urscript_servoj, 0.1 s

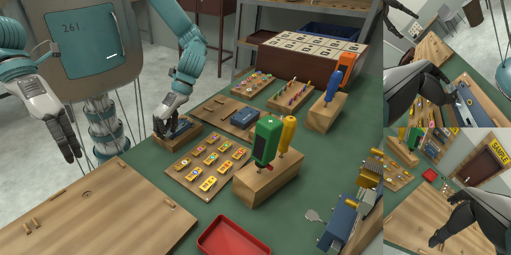R joints 29 36 -27 135 25 -104 43, 424 -209 1005, 0 0 -100, 100 0 0, 96, tips 15 -12 123, 21 106 124, 4 106 125. L joints 32 27 -46 100 61 -70 -39, 393 65 851, -1 1 -100, -12 99 1, 17, tips 15 -24 124, 15 -69 125, 6 -44 66. Torso joints 364. Base. Camera 884 -252 1317, -60 51 -61, 67 75 -3
servoj([0.5009, 0.6219, -0.4640, 2.3523, 0.4315, -1.8068, 0.7592]) # right
rq_move(0) # right
set_thumb([0.015, -0.012, 0.123]) # right
set_index([0.021, 0.106, 0.124]) # right
set_middle([0.004, 0.106, 0.125]) # right
servoj([0.5499, 0.4711, -0.8059, 1.7527, 1.0574, -1.2285, -0.6761]) # left
rq_move(210) # left
set_thumb([0.015, -0.024, 0.124]) # left
set_index([0.015, -0.069, 0.125]) # left
set_middle([0.006, -0.044, 0.066]) # left
set_torso([0.364])
set_base([0.000, 0.000, 0.0000])

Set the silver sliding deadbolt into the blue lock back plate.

servoj([0.5540, 0.4731, -0.8034, 1.7628, 1.0595, -1.2371, -0.6674]) # left
rq_move(201) # left
set_thumb([0.015, -0.021, 0.124]) # left
set_middle([0.006, -0.044, 0.067]) # left
set_base([0.000, 0.000, 0.0003])
